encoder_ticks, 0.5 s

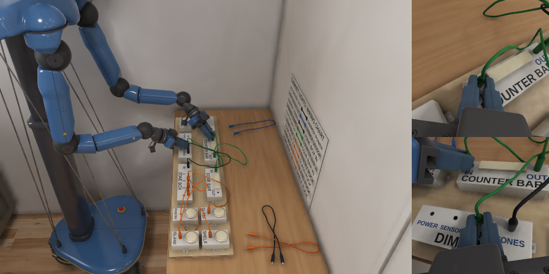R joints -23 -12 102 -4 -36 5, 505 -42 63, 76 29 -58, 35 -94 0, 10. L joints -11 11 79 29 -48 -39, 627 23 64, 59 -49 -65, -64 -77 0, 10. Torso joints 787. Base. Camera 548 -1321 1059, 3 80 -60, 100 -4 1
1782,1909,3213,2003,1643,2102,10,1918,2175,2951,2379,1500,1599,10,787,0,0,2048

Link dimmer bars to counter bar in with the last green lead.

1779,1909,3210,1991,1650,2115,0,1918,2175,2951,2379,1502,1599,0,788,0,0,2048
